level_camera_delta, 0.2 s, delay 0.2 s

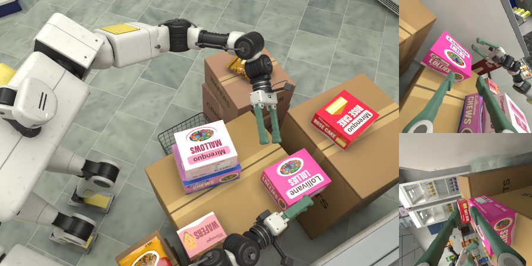R 280 907 297, 80 23 56, -20 97 -11, 26. L 210 913 522, 13 42 -90, -70 -61 -38, 57. Camera 1582, -2 86 52, 100 3 0

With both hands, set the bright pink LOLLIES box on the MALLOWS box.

R530553505500501500500 L523557480513503489503
